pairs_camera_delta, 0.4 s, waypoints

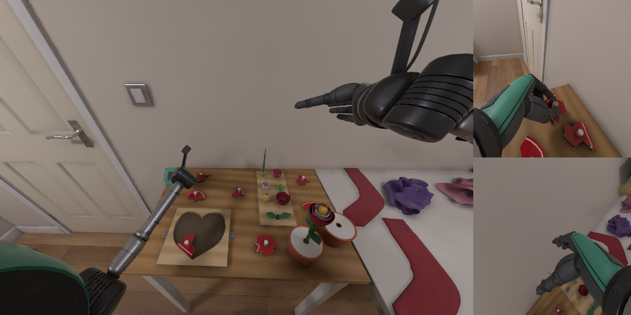R 189 -129 366, -49 -16 86, 86 -27 44, 96, tips 15 -12 123, 21 106 124, 4 106 125, -13 107 122, -28 104 102. L -256 76 735, 11 15 98, 99 7 -12, 3, tips 15 -33 124, 16 -58 125, 7 -44 67, -10 -42 59, -22 -41 53. Camera 580, -2 -79 -61

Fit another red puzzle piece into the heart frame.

R: position x=+0 y=+0 z=+0 | L: position x=+18 y=+13 z=-16 rotation rx=+0.2 ry=+14.4 rz=+10.6 grip=-3 thumb thumb_x=+1 thumb_y=-7 thumb_z=-1 index index_x=+1 index_y=+5 index_z=-2 middle middle_x=+0 middle_y=+0 middle_z=+0 ring ring_x=+0 ring_y=+0 ring_z=+0 little little_x=+0 little_y=+0 little_z=+1
